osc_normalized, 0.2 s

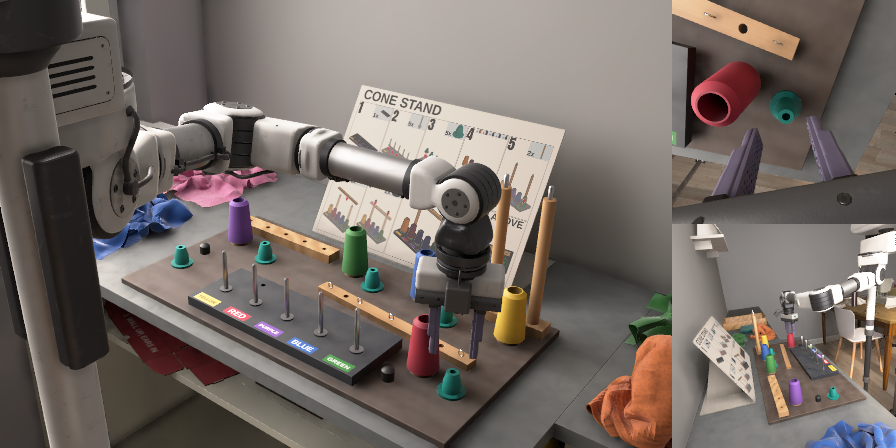R 628 -233 89, 0 0 -100, 46 -89 0, 43. Base. Camera -161 -653 687, 71 56 -43, 63 -78 1

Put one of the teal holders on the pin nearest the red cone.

[0.003, -0.009, -0.052, -0.004, -0.004, 0.039, 0.23, 0.000, 0.000, 0.000]
